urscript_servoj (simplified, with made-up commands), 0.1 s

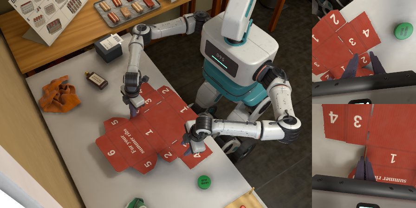R joints 94 22 -86 71 -91 94 -130, 573 -130 50, 7 -1 -100, 2 100 -1, 2. L joints 116 44 -109 93 113 -75 20, 513 186 94, 10 -22 -97, 43 89 -16, 40. Torso joints 227. Base. Camera 959 613 1388, -32 -45 -84, -78 62 -3
right: servoj([1.6458, 0.3899, -1.5067, 1.2427, -1.5960, 1.6378, -2.2664])
right: rq_move(251)
left: servoj([2.0218, 0.7740, -1.9086, 1.6316, 1.9711, -1.3136, 0.3481])
left: rq_move(175)
set_torso([0.227])
set_base([0.000, 0.000, 0.0000])

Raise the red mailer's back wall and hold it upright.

right: servoj([1.6588, 0.4988, -1.5205, 1.5213, -1.7101, 1.5498, -2.0975])
right: rq_move(255)
left: servoj([1.9771, 0.8328, -1.8548, 1.5958, 2.0107, -1.3060, 0.1261])
set_base([0.000, 0.000, -0.0004])
